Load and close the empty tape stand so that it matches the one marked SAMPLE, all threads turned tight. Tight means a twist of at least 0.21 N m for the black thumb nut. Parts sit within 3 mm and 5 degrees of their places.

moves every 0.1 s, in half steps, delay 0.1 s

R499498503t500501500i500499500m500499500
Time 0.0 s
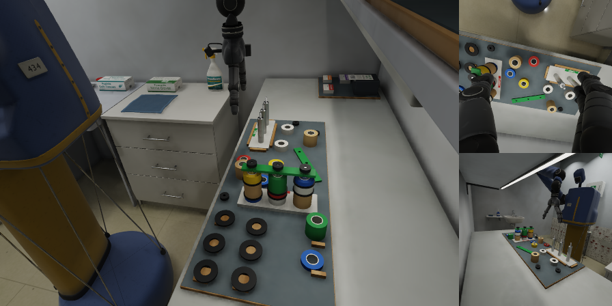C534 R497582452501600501510499600152t500408677i515590678m485590678e455452360

Rt500509500i500491500m500491500
R496500502498500501500t500512500i500488500m500488500
R496500502t500511499i500489499m500489499
Rt500508499i500490499m500490499
Rt500506500i500489500m500489500
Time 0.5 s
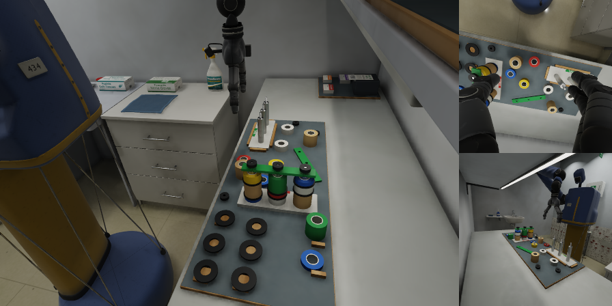C534 R497582452500600500510500600133t500421677i515577678m485577678e455452361

Rt500506500i500488500m500488500
Rt500506500i500488500m500488500
Rt500507500i500488500m500488500
Rt500508500i500488500m500488500
R496496506t500509500i500488500m500488500
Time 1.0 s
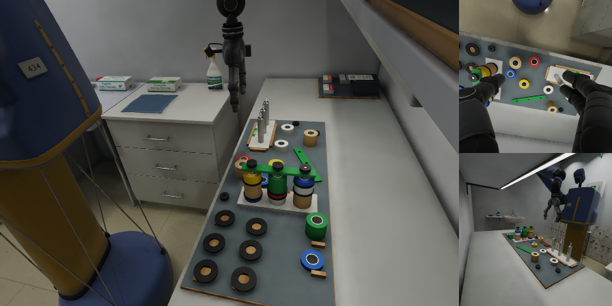C534 R497582452500600500510500600105t500431677i515559678m485559678e455452361

Rt500509500i500488500m500488500
R497496503t500509500i500488500m500488500
Rt500509500i500490500m500490500
Rt500510500i500495500m500495500
Rt500510500i500497500m500497500
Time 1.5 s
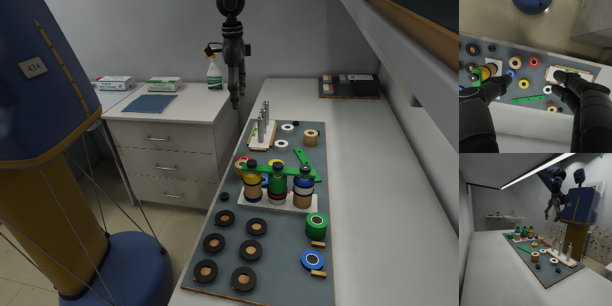C534 R497582452500600500510500600074t500445677i515542678m485542678e455452361

Rt500512500 B500500502
Rt500503500i500496500m500496500 B500500513
Rt500501500i500499500m500499500 B500500531
Rt500503500i500498500m500498500 B500500547
Rt500512498i500493499m500493499 B500500557
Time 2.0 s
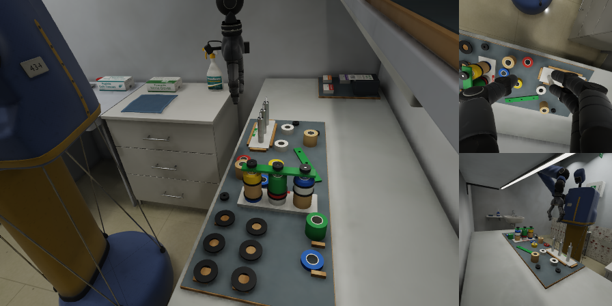C534 R496582466500600500501500600061t500455677i515539678m485539678e462452372

Rt500504500i500501500m500501500 B500500561
B500500557
B500500545
B500500528
hold
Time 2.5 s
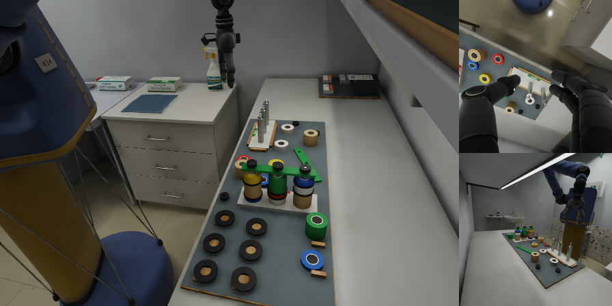C534 R490582496500600500484500599057t500460677i515539678m485539678e472452395

hold
hold
hold
hold
hold
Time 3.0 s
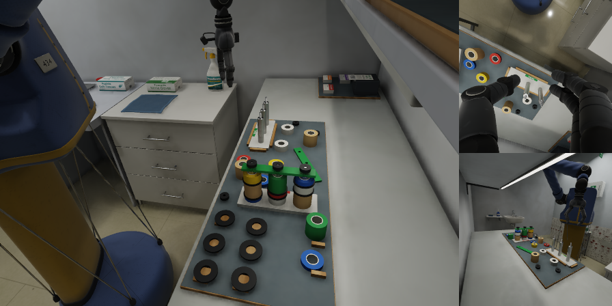C534 R490582497500600500483500599057t500459677i515539678m485539678e473452398

hold
hold
R503500477500492500500
R511504451500482500500
R519508424500476500500e500498435
R522510405500474500500e497496423
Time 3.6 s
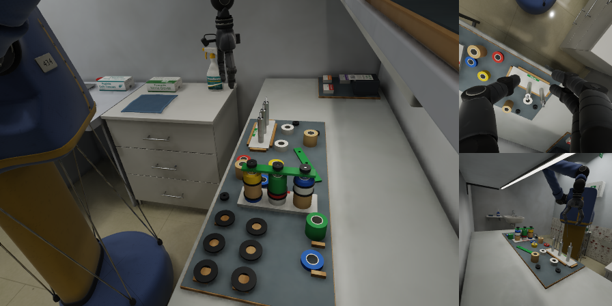C534 R492582490500600500475500597057t500459677i515539678m485539678e472451390

R526512395500472500500e493498415
R528512394500470500500e491500414
R529512396498470501500e490502417
R526510395498472501500
R526512395498472501500e499532402
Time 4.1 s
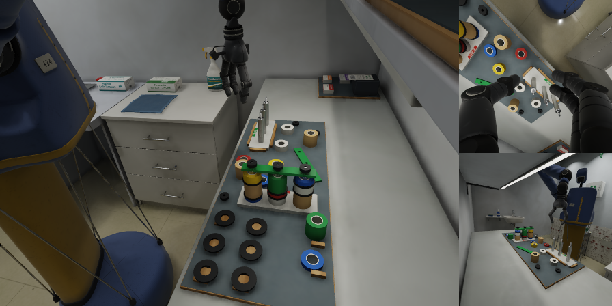C534 R499586461500600500450500587057t500459677i515539678m485539678e469451366

R527512392500470500500e498544396
R527514392500470500500e495554395
R525512393497472499500e489544405
R526512395497472499500e486546408
R527510397497472499500e484550409
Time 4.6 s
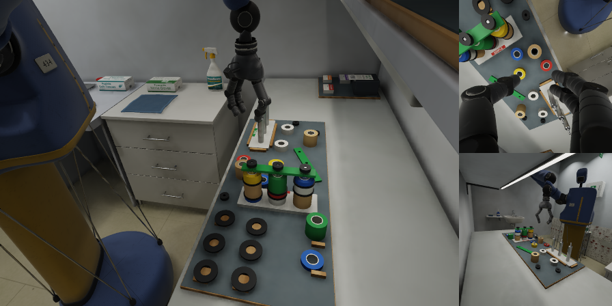C534 R507590432500600501428499570058t500459677i515539678m485539678e466462338

R526512395498472501500e476538416
R526512395500470500500e469518429
R526510395499470498500e468518431
R526510395497470499500e473546424
R526512395497472499500
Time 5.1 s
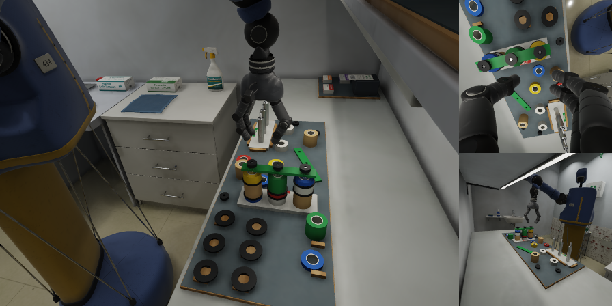C534 R515594403500600501412500547058t500459677i515539678m485539678e458471316

R525518393500472500500
R520526397500474500500
R513536400497478499500e472528451
R504552409497486499500e476548450
R501564417e479570446
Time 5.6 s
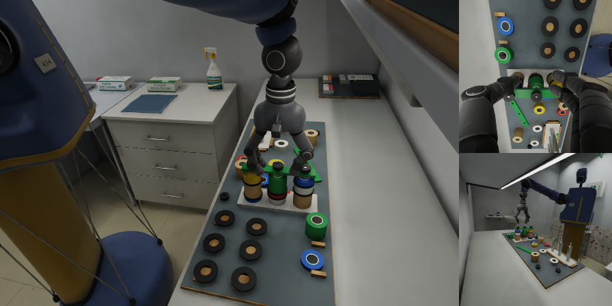C534 R520602375500600500403499526058t500459677i515539678m485539678e449481300

R506576419
R516574421e489568465
R531566425e495568474
R541556430e500552485
R550540441e513530505
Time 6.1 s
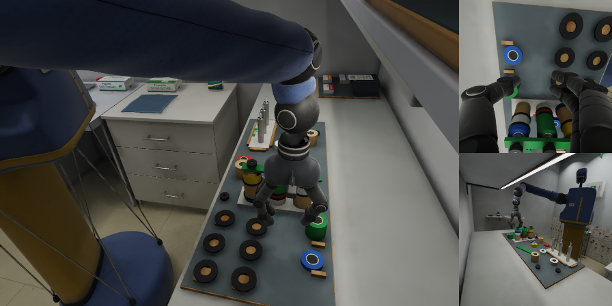C534 R526622353499600500403499525058t500459677i515539678m485539678e447497292

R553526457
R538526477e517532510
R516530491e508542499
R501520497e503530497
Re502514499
